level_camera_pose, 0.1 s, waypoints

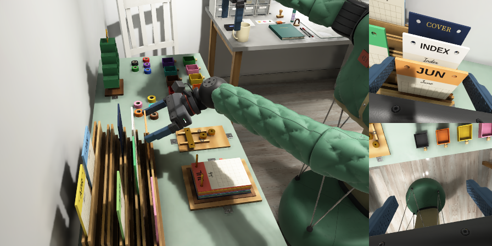R 159 370 1026, 0 100 0, -24 0 97, 110. L -98 549 683, -89 43 -15, -16 0 99, 110. Camera 684, 1 62 78, 100 -1 0
R540593506500600500476500597110 L475637421411543485484500599110

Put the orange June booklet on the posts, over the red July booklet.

L476637421411543485484500599100
